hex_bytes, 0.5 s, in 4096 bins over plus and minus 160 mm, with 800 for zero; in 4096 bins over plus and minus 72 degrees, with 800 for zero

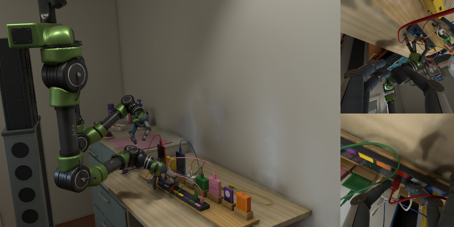R -24 694 1566, 58 79 22, -74 39 55, 67, tips 0 -21 146, 12 103 128, -12 22 145. L -175 520 1729, -1 72 -69, 91 -29 -31, 31, tips 0 21 146, 12 -33 147, -12 -21 147. Base. Camera 748, -1 23 97, 100 5 0

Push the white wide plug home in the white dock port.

7847D75BC7E07DA7E37FA8008008008008008008007AA7FA800800800800800800C1D800800800800800800800800800800800800
